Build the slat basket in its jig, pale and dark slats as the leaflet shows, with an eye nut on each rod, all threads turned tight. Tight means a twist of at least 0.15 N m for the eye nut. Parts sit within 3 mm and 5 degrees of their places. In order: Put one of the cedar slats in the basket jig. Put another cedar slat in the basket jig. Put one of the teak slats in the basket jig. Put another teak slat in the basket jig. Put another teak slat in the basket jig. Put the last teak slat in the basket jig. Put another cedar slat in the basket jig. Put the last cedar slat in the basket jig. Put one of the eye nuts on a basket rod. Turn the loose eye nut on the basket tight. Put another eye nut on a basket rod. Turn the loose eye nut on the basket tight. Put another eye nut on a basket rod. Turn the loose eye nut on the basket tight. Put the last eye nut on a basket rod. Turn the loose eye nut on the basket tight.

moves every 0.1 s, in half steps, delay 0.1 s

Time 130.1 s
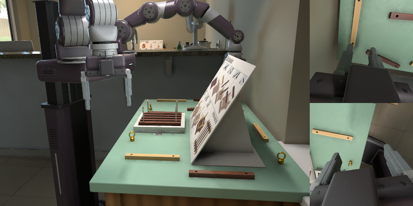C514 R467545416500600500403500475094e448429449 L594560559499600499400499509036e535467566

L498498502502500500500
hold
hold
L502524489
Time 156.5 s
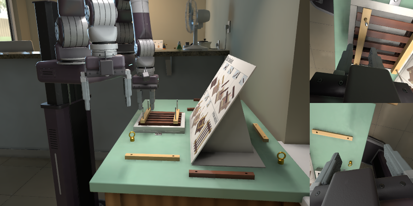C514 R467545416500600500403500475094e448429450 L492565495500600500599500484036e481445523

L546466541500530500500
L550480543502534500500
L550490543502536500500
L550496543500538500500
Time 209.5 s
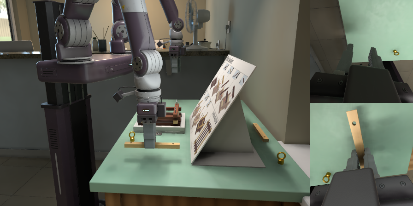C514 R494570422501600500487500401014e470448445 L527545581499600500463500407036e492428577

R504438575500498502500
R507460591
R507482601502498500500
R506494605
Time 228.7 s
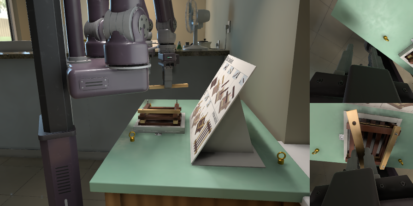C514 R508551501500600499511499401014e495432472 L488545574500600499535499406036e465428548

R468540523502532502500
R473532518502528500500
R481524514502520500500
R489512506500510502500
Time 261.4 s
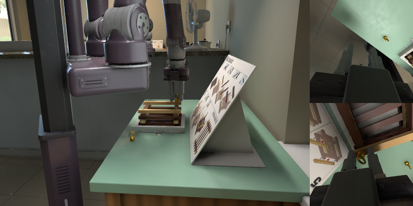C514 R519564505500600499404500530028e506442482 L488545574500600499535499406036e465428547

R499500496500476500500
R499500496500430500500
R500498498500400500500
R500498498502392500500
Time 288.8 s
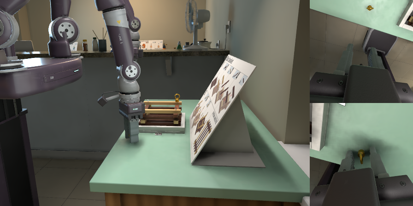C514 R477584453499600500541500409035e457461446 L475544552500600500500500400036e441429533

R498498498500500498464
hold
hold
hold
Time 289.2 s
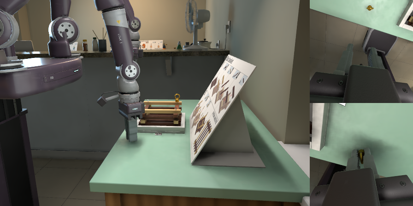C514 R477584453500600499541499409014e456460446 L475544552500600499500499400036e441429534

R500484498
R500460498
R498440500500494500500
R499426504500484502500
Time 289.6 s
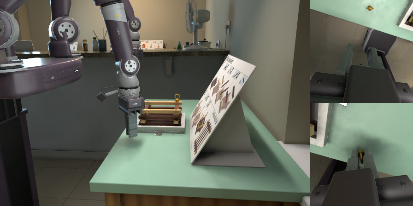C514 R477576453501600500543499410014e453454445 L475544552499600499500499400036e441429534

R501426514500478502500
R507432525500472500500
R512442536500468500500
R515454550500466502500
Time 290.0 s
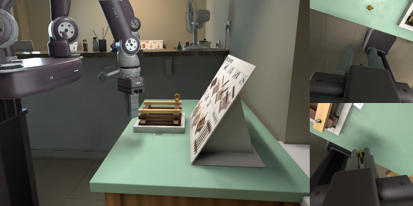C514 R479561459501600500561499420014e447444445 L475544552499600500500500400036e441429534

R519468559500466502500
R520480563500468500500
R519490559502472500500
R518496554502474500500
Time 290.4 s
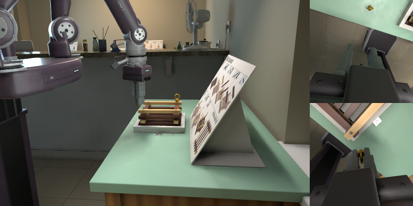C514 R483557471500600499577500436014e446444450 L475544552500600500500500400036e441429533

R513498542502478498500
R509498533502484498500
R504498520500490500500
hold
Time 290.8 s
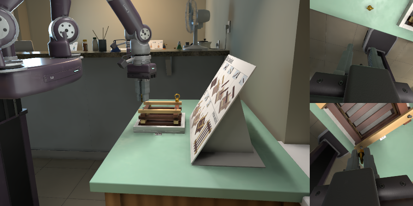C514 R486557480500600500585500448014e447447455 L475544552500600500500500400036e441429533

R500498500
hold
hold
R498500498
R497504497
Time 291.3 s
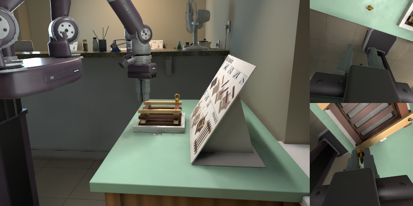C514 R487557480500600499586500449014e448448456 L475544552500600500500500400036e441429533

R496506493
R494506493
R494506493
R494506493
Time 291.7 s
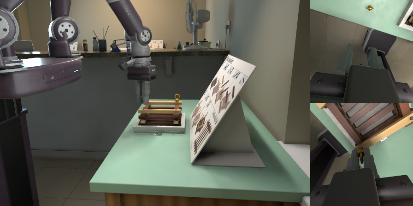C514 R486558479500600500586500449014e448448456 L475544552500600500500500400036e441429533

R495506495
R497506495
R497506495
R498506498
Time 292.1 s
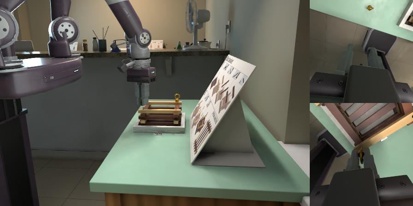C514 R486560478500600500586500449014e448449456 L475544552500600499500499400036e441429533

R500506502
R500506502
R500506502
R500506500
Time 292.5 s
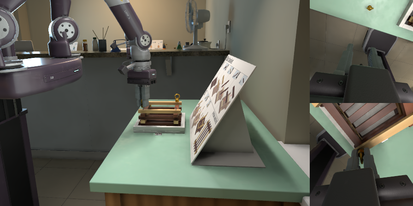C514 R486562479500600499586500449014e449451456 L475544552500600500500500400036e441429533

R498506498
R498506498
R498506498
R498498498
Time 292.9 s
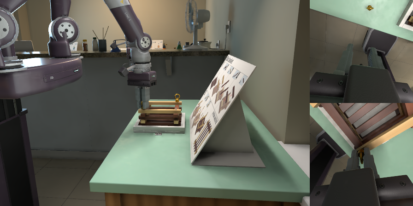C514 R486563479500600499586500449014e450452457 L475544552500600500500500400036e441429533

hold
hold
hold
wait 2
R500498498502542500500
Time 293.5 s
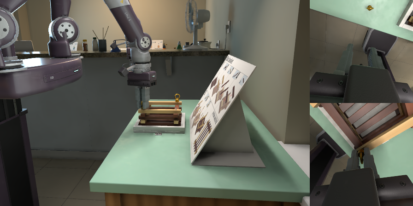C514 R486563479500600499586500449014e450451457 L475544552500600500500500400036e441429533

R500498498502584500500
R500498498502596500500
R500498498502598500500
R500498498502598500500
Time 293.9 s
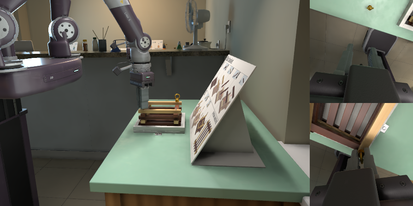C514 R486563479500600500533500406014e450451457 L475544552500600499500499400036e441429533

R500498498502598500500
R500498498502598500500
R500498498502598500500
R499498496502598500500
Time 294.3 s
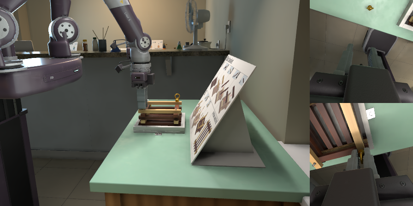C514 R486563479500600500460500408014e449451457 L475544552500600499500499400036e441429533

R499498496502598500500
R499498496500598500500
R499498496500598500500
R499498496500596500500
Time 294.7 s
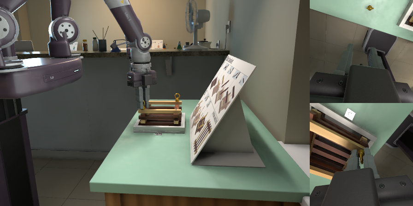C514 R486563480500600500408500461014e450452456 L475544552500600499500499400036e441429533

R499498496500598500500
R499498496500598498500
R497498495500598498500
R497498495500596500500
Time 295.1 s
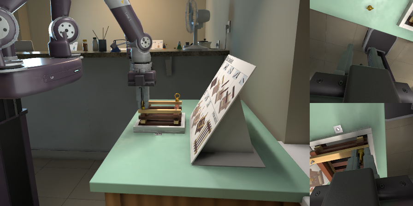C514 R486563479500600500406500535014e450451456 L475544552500600499500499400036e441429533

R497498495500590500500
R495498497500556500500
R495498497498518500500
hold
